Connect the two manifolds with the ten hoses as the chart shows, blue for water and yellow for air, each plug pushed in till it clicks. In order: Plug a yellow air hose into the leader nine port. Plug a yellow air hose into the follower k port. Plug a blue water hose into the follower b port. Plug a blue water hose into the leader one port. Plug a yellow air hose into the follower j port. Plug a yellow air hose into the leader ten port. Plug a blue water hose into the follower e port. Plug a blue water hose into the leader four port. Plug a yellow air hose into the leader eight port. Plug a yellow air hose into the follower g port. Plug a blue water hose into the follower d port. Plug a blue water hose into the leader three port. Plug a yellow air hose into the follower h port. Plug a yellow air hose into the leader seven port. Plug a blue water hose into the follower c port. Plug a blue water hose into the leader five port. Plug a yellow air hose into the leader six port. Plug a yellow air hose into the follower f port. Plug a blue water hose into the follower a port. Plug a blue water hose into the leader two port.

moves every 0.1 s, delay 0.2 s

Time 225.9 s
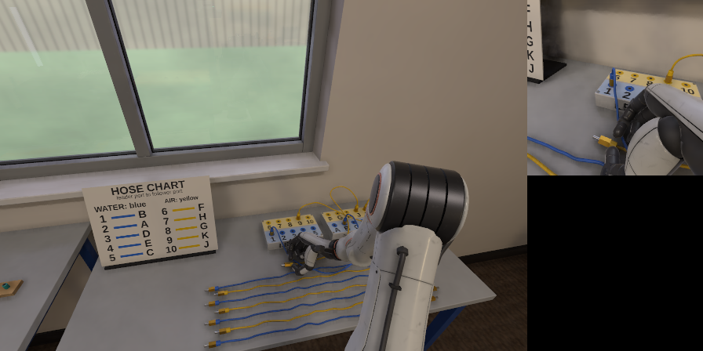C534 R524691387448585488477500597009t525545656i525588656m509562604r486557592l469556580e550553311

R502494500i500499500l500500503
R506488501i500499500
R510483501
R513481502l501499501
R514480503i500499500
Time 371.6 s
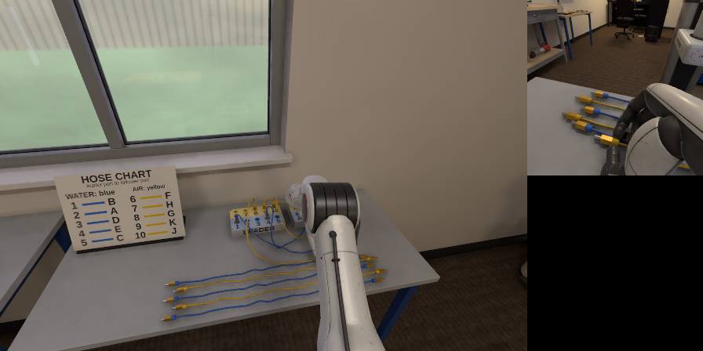C534 R575691397552585510518500402004t525548655i526584657m509562606r486557594l469556584e531580338

Rt500503500i501495500
Rt500504500i501495500
Rt500499500i500499500
Rt501508496i501491495m500500498r500500498l501500499
Rt502517492i503484490m500499495r500500496l501501496
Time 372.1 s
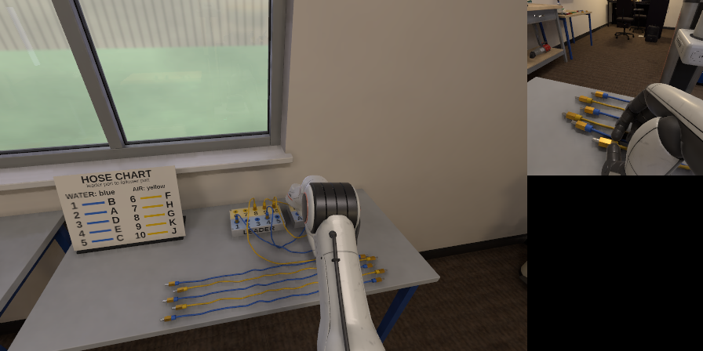C534 R575691397552585510518500402000t524551655i527579658m509562606r486557594l469556584e531580338

Rt503523488i504478486r500500496
R500498499m500500495r500500496l501501496
R500495499m500500495r500500496l501501497
R500492499r500501496l500501497
R500489500t504522488i504477485m500500496r500501496l500501497
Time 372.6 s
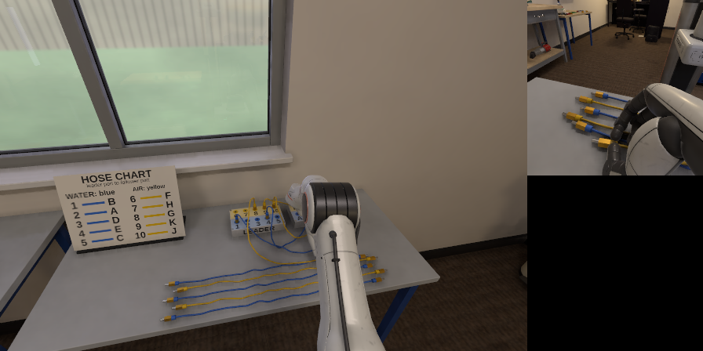C534 R575691397552585510518500402000t523552655i527579658m509562599r486557588l470557580e531579338

R500486499m500500496r500501496l500501497
R500482499
R500480499m500500496r499501496l500501497
R501480500500500499500
R501485500m500501497r499502498l500501498
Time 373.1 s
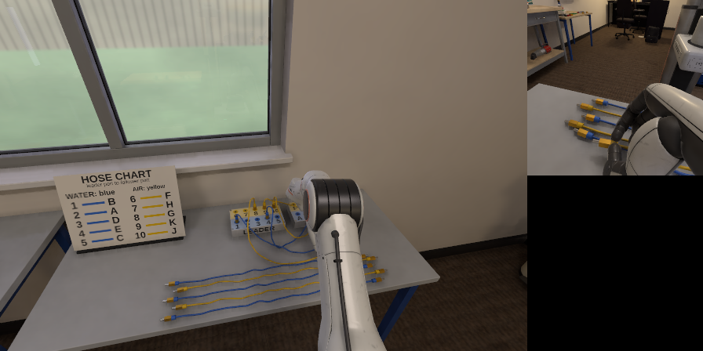C534 R575683397551585510518500402000t523552655i526579659m509562593r486558583l470558575e531576336

R500493499
Rm500502499r500502499
hold
hold
R499488501501501501500
